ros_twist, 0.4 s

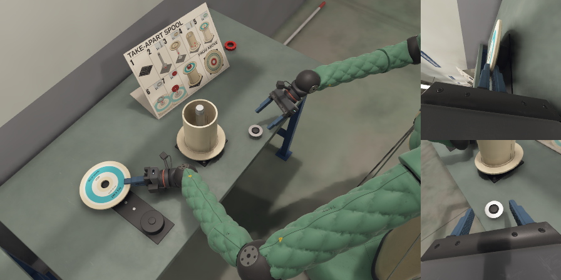R 611 43 85, 41 69 -60, 86 -52 0, 78. L 895 527 53, 81 57 -13, -10 -8 -99, 7. Camera 326 867 1258, 29 -45 -84, -84 -54 -1

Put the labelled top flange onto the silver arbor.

right_twist: {linear: {x: 0.000, y: 0.000, z: 0.000}, angular: {x: 0.00, y: 0.00, z: 0.00}}
right_gripper: {position: 0.078}
left_twist: {linear: {x: -0.003, y: -0.001, z: 0.022}, angular: {x: 0.07, y: -0.07, z: 0.00}}
left_gripper: {position: 0.000}
